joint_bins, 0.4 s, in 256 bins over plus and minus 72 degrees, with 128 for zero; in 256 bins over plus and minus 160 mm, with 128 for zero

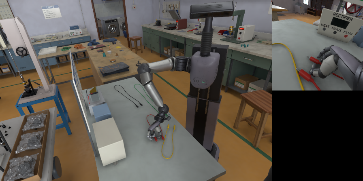R joints 100 42 35 112 12 56 -6, 518 -151 819, 40 39 -83, 70 -71 0, 13, tips 14 21 91, 14 58 92, 5 37 63, -8 34 56. Torso joints 792. Base. Camera 1168 213 1606, -71 -51 -49, -54 84 -10

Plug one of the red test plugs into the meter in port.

127 128 128 128 127 128 129 44 128 128 127 128 128 128 128 128 128 128 128 128 128 128 128 128
